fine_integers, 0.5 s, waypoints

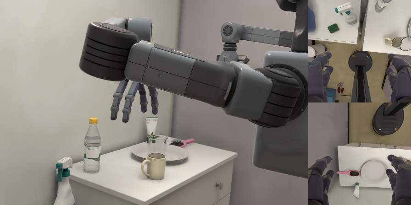R 455 -593 338, 0 0 -100, 0 100 0, 151, tips 22 -87 176, 22 87 176, -22 87 176, -22 -87 176. L 534 33 305, 0 0 -100, 0 -100 0, 151, tips 22 88 176, 22 -88 176, -22 -88 176, -22 88 176. Camera -120 1051 544, 49 -85 -16, -86 -51 6
45536,-59271,33826,-3,31416,3,15130,2211,-8739,17601,2211,8718,17607,-2211,8718,17607,-2211,-8718,17607,53377,3260,30539,31411,19,-6,15130,2211,8759,17590,2211,-8759,17590,-2211,-8760,17589,-2211,8766,17587

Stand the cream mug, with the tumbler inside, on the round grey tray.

46143,-57391,32459,-888,30795,452,12931,2211,-7370,17623,2211,7342,17637,-2211,7341,17637,-2211,-7344,17636,53377,3260,30539,31411,19,-6,15130,2211,8759,17590,2211,-8759,17590,-2211,-8760,17589,-2211,8766,17587
